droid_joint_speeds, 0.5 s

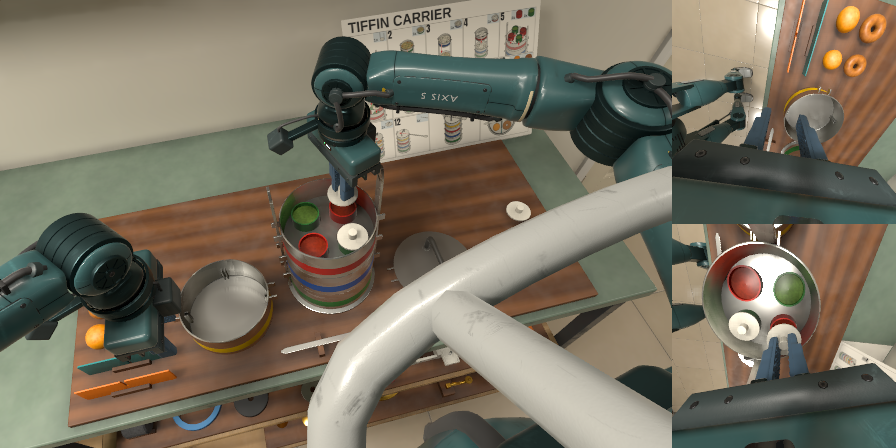R joints 100 16 -96 76 -81 89 -44, 520 -48 222, 1 0 -100, 97 23 1, 12. L joints 122 56 -124 118 103 -76 -42, 397 247 195, 0 -1 -100, 99 -12 0, 36. Torso joints 455. Base. Camera 129 99 748, 52 -18 -83, -35 -94 -2

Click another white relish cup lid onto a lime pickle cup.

[-0.08, 0.00, -0.04, 0.02, -0.06, -0.08, 0.02, 1.00, 0.00, 0.00, 0.00, 0.00, 0.00, 0.00, 0.00, 0.67, 0.000, 0.000, 0.000, 0.000]
